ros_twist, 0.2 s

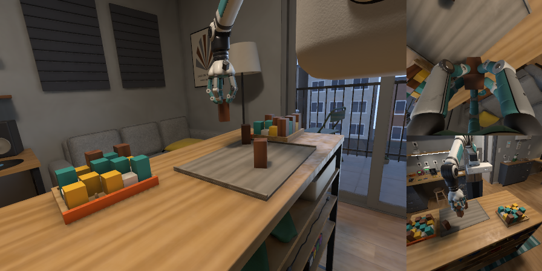R 718 -234 223, 0 0 -100, 100 7 0, 39, tips 0 -26 146, 24 -9 146, 16 21 146, -17 24 146, -26 -8 146. Base. Camera 122 285 257, 81 -55 -22, -58 -81 -8

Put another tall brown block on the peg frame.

twist: {linear: {x: 0.014, y: 0.237, z: 0.060}, angular: {x: 0.00, y: -0.02, z: 0.38}}
gripper: {position: 0.023}
thumb: {thumb_x: 0.000, thumb_y: 0.000, thumb_z: 0.000}
index: {index_x: 0.000, index_y: 0.000, index_z: 0.000}
middle: {middle_x: 0.000, middle_y: 0.000, middle_z: 0.000}
ring: {ring_x: 0.000, ring_y: 0.000, ring_z: 0.000}
little: {little_x: 0.000, little_y: 0.000, little_z: 0.000}
cmd_vel: {linear: {x: 0.000, y: 0.000}, angular: {z: 0.00}}
